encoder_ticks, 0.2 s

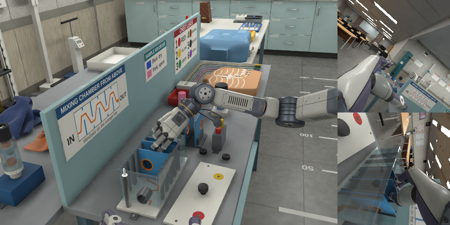R joints 32 48 -18 92 78 -57 -78, 649 -332 117, 64 -9 -76, 24 97 9, 0, tips 16 40 124, 26 52 125, 5 54 125, -10 43 56, -22 41 51. L joints 23 22 17 118 72 -56 48, 563 233 368, 35 -94 -4, -90 -32 -31, 96, tips 15 12 123, 21 -106 124, 4 -106 125, -13 -107 122, -28 -104 102. Torso joints 678. Base. Camera 501 525 674, 11 -89 -45, -99 -10 -4
2410,2599,1846,3090,2935,1395,1160,0,16,40,124,26,52,125,5,54,125,-10,43,56,-22,41,51,2306,2298,2236,3395,2872,1416,2593,96,15,12,123,21,-106,124,4,-106,125,-13,-107,122,-28,-104,102,678,0,0,2048

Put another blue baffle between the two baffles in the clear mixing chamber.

2400,2595,1845,3084,2934,1406,1149,0,20,66,112,20,38,118,5,43,119,-10,43,56,-21,41,50,2306,2297,2236,3394,2872,1416,2593,96,15,12,123,21,-106,124,4,-106,125,-13,-107,122,-28,-104,102,678,0,0,2048
